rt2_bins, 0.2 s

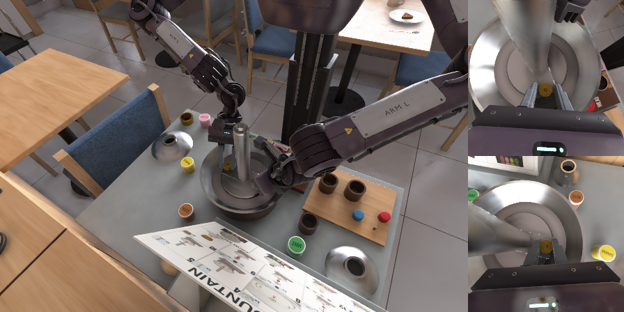R 471 -49 871, 48 15 -86, 31 -95 1, 26. L 469 68 869, -20 -47 -86, -92 38 0, 36. Base. Camera 801 230 1455, -49 -37 -79, -52 85 -8

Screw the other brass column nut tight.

0 127 127 128 128 128 167 161 127 128 128 129 127 167 161 128 128 128
